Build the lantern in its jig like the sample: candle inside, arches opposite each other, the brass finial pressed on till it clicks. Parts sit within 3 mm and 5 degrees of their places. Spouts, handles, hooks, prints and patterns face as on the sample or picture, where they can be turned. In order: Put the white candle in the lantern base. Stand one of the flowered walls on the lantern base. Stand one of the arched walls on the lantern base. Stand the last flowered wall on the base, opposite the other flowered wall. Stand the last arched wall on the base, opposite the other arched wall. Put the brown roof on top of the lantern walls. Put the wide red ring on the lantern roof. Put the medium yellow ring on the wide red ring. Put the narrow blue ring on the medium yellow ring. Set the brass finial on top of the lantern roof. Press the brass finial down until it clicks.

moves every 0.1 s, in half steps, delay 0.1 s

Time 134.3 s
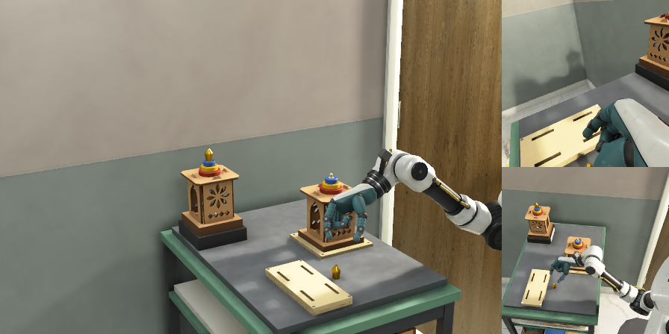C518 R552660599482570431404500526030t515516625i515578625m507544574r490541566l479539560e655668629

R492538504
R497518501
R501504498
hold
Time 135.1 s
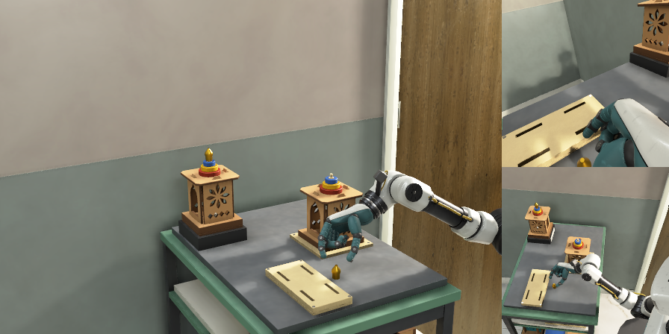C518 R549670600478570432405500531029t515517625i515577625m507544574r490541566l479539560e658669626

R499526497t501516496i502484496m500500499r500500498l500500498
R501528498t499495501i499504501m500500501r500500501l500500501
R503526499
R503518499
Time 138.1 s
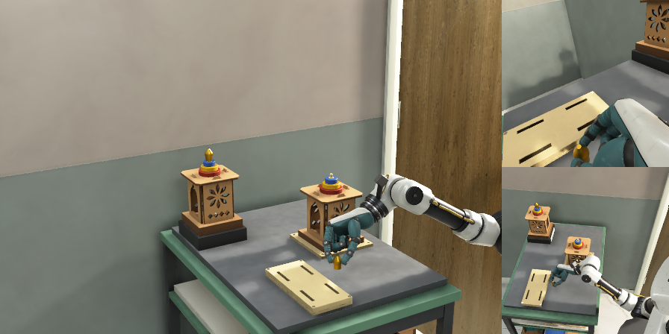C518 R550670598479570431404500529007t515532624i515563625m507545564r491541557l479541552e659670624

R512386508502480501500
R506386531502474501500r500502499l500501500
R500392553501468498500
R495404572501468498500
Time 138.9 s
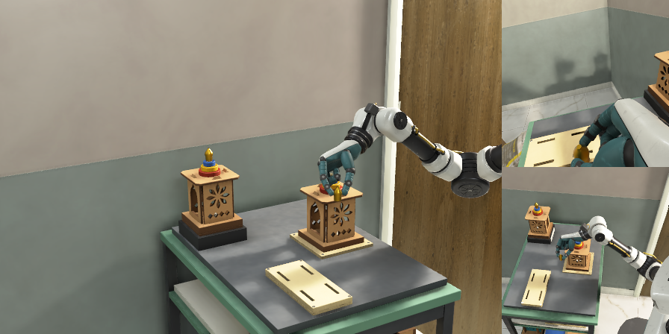C518 R551635618503570429400500496007t515532624i515563625m507545563r490543556l478542551e644644662

R497456611499480502500
R499470613499484502500
R503484603499488502500
R505498583498492499500
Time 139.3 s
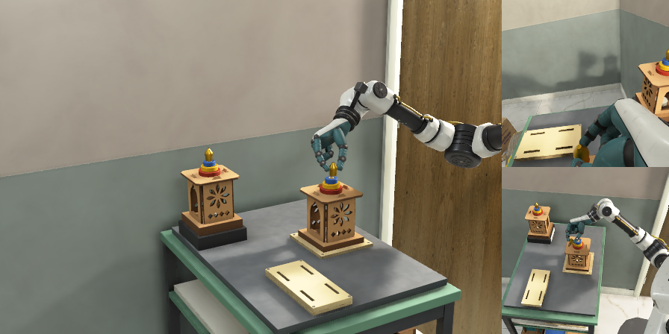C518 R551627640512570429401500483007t515532624i515563625m507545563r490543556l478542551e644627675

R505508557500494500500
R504512529500496500500
R503508509
R503504502
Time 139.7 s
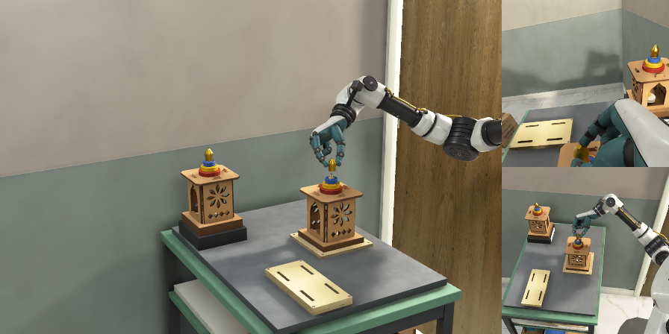C518 R551629650514569429402500480007t515532624i515563625m507545563r490543556l478542551e643623677

hold
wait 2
R502496497
R501498496
R499500494
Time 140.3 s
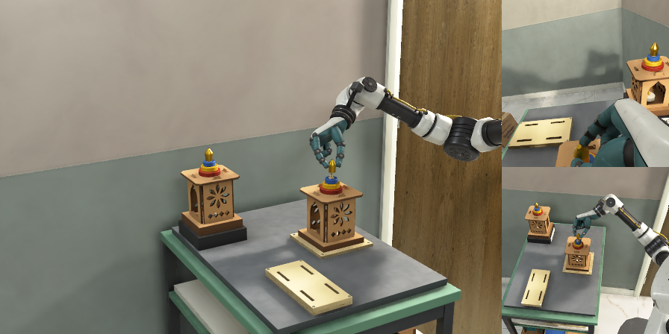C518 R551630650515569429402500480007t515532624i515563625m507545563r490543556l478542551e644623677

R501504496
R502506497
R504506498
R504506498
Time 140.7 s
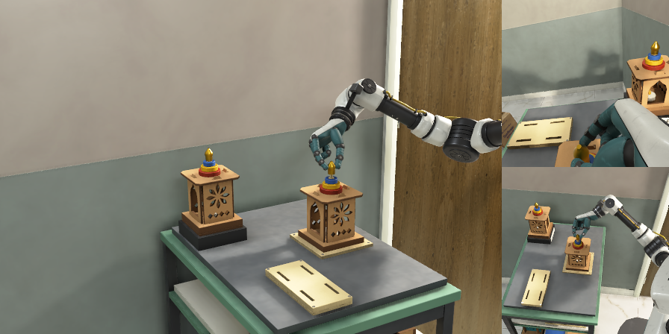C518 R551631650515569429402500480007t515532624i515563625m507545563r490543556l478542551e643624676

R502506497
R502504497
hold
hold
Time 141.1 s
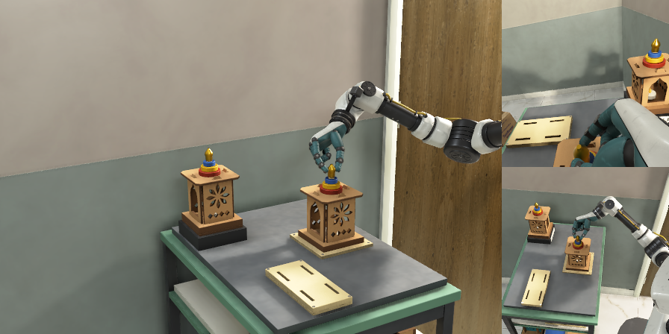C518 R551633650514569429402500480007t515532624i515563625m507545563r490543556l478542551e644625676

hold
Rt501506498i501494498
Rt501500500i500499500
Rt500498500i500502500
Rt500496500i500504500
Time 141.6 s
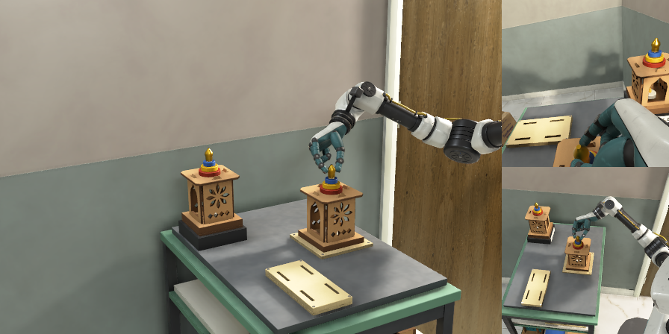C518 R551633650514569429402500480009t515530624i515564625m507545563r490543556l478542551e644625676

Rt500491500i500509500m500500502r500499502l500499501
Rm500499506r500496503l501498505
Ri500504500r500499505l500499503
Rm499500506r500499503l501498503
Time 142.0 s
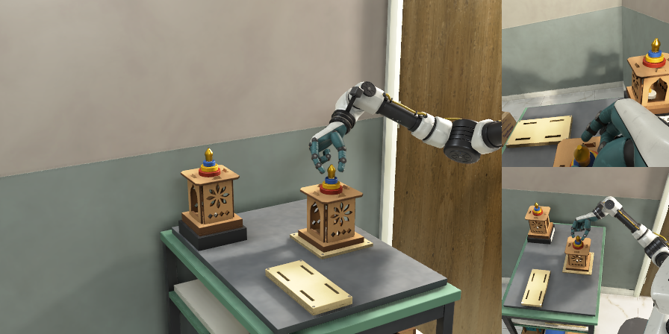C518 R551633650514569429402500480021t515522624i515572625m507544567r490540558l478540554e644625676

Rm499499505r500501505l501498503
R504494498
R504492498m500500502r500501503l500500502
R503490499m500500501r500500502l500500502
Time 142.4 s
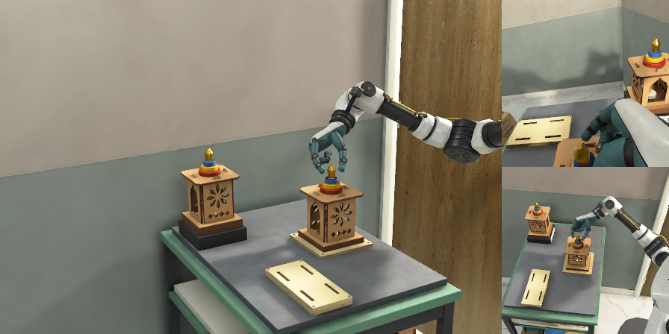C518 R551633650515569429402500480022t515521624i515572625m506543573r490541564l479538557e644625676

R502486497503500499500
R503480492506500502500m500500501r500499501l500500501
R505478486511498502500r500499501
R507480483518498505500
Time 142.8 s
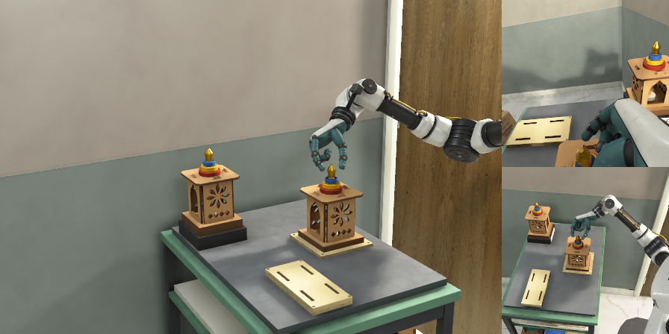C518 R551631649514571431402500480022t515521624i515572625m506543574r490541565l479538559e643624676

R510486482525500505500
R511490483532500507500
R510494485533500508500
R510496485535498509500
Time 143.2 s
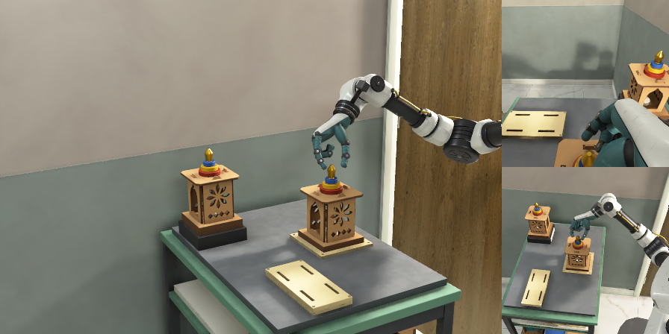C518 R552629647512582445402500479022t515521624i515572625m506543574r490540566l478538559e643625676

R510502485532498507500
R512506486527500506500
R511510488519500503500
R507510493511500502500
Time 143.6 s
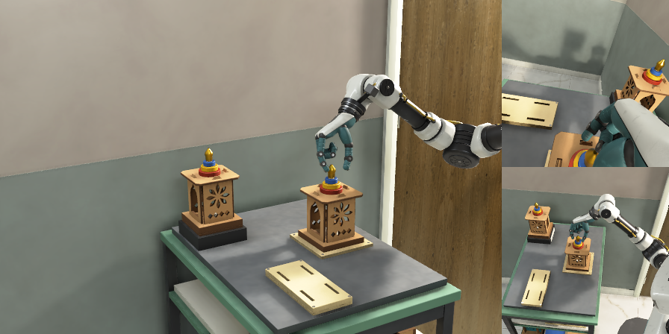C518 R554631645508592462402500479022t515521624i515572625m506543574r490540566l478538559e642627674

R503508495504500501500
R502504497502500501500
hold
hold
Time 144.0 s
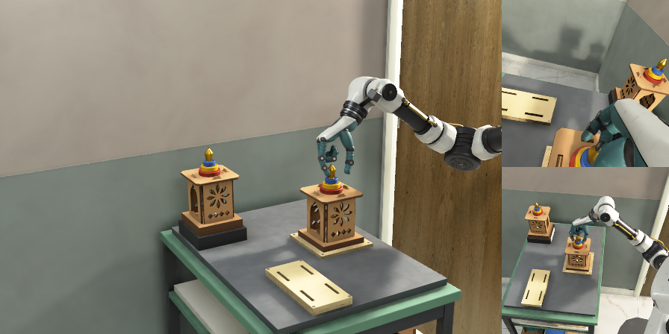C518 R554633645508593465402500479022t515521624i515572625m506543574r490540566l478538559e643629673

hold
R503498499
R503502499
R504506498
R502508497
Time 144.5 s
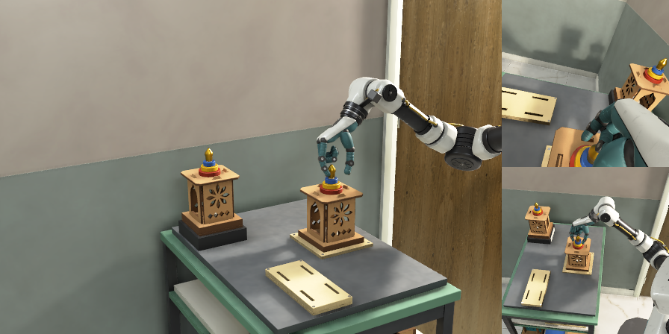C518 R554634645508593465402500479022t515521624i515572625m506543574r490540566l478538559e643629674

R502510497
R502510497
R502514497
R502518497
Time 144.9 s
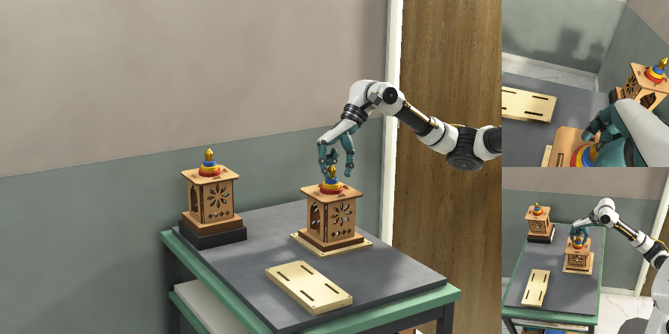C518 R554635645507594465402499479022t515521624i515572625m506543572r490540566l478538559e644630674

R502522497m500500503
R502524497m500501504
R505528496
R505532496
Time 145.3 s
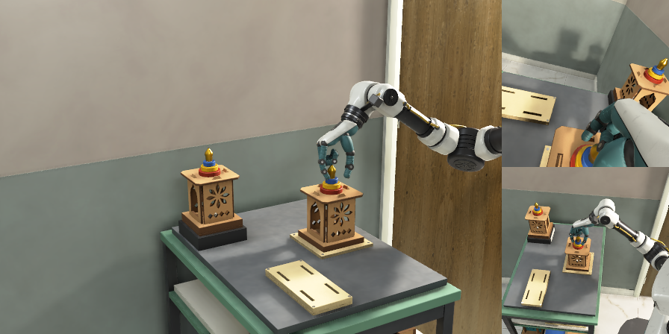C518 R554636645505594466402498479022t515521624i515572625m506544570r490540566l478539559e645630674

R505536496m500501506
R503540495
R503544495m500501508
R497500501500500500500
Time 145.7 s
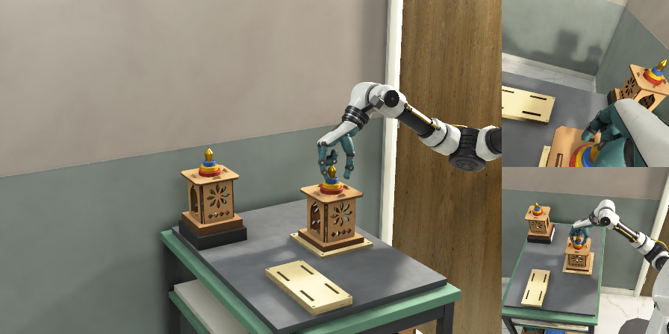C518 R554636644504594467402497479023t515521624i515572625m507545568r490540566l478538559e645630674

Rm499500510
Rm499500509
Rm499499508
hold
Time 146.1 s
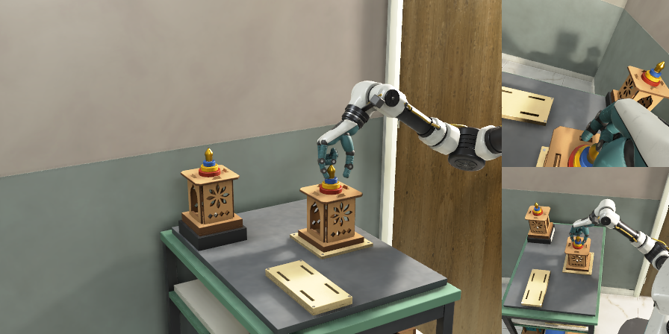C518 R554635645503595468402496479022t515521624i515572625m506544574r490540566l478539559e645630674

hold
R498496496m500501506
R499484497
R498470496
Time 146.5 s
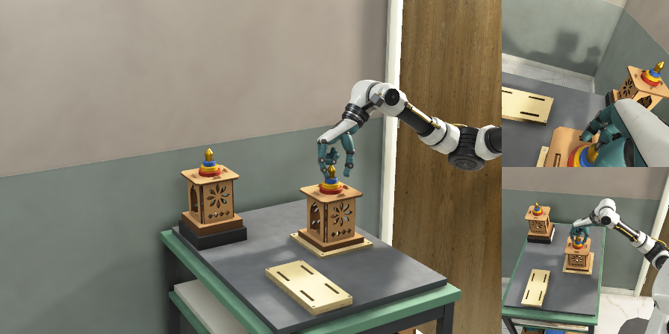C518 R554634645504594467402496479021t515521624i516572625m506542579r490540566l478539559e645630674

R499460497m500501500
R501454498m500500497
R503454499m500500496
R503468499
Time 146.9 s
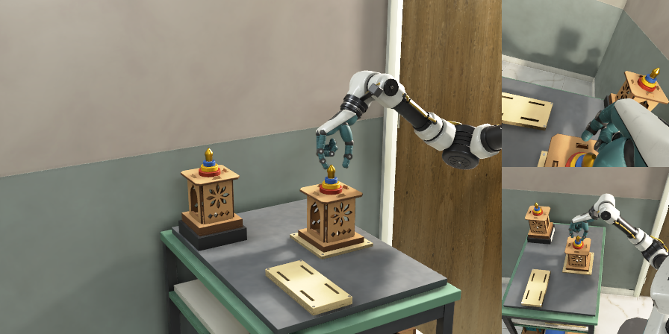C518 R553628645504594467402497479022t515521624i516572625m506543579r490540566l478539559e642628673

Rm500499498
Rm500500498
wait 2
R507484497498498499500t500488500i500513500m500501499
R512472496497494498500t500484500i500516500
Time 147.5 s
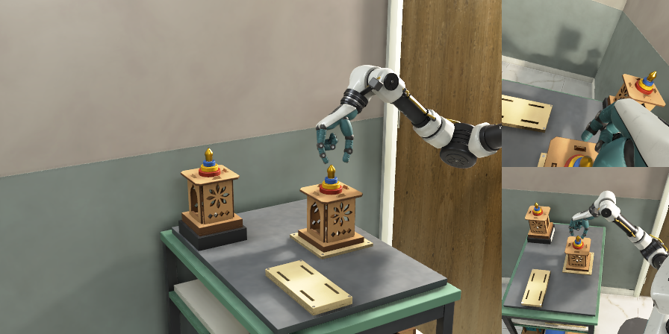C518 R553625645504594467402497479022t515521624i516572625m506543576r490540566l478539559e640627673

R524464497492488497500m500500499
R537466496488482497500m500500499
R543472497484474494500
R546480500482470490500
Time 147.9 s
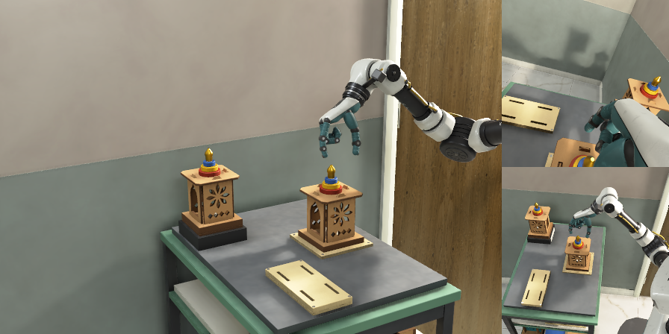C518 R557620645509592463404498472045t515506624i516588625m506543575r490540566l478539559e642622676

R543486500481468489500
R543488500481468489500
R544490499482468488500
R548492501485466487500
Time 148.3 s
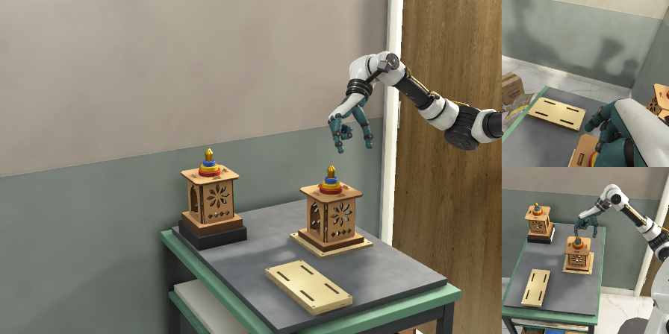C518 R566617645522586455412499453046t515505624i516588625m506544574r490540566l478539559e645616681

R555494501485466487500
R559496501485468487500
R562498501487474487500
R559496499491480489500
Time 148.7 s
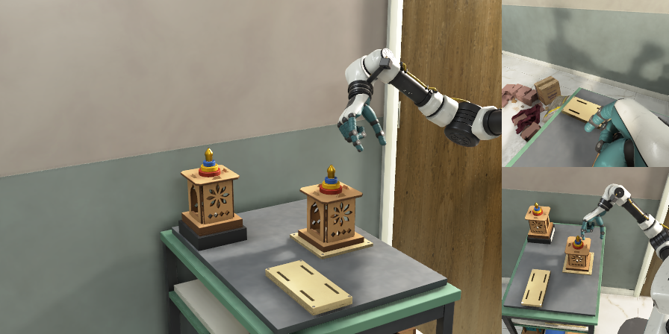C518 R576616645539579453424499435046t515505624i516588625m506544574r490540566l478539559e646614682

R544496499496486492500
R528496497498492496500
hold
hold
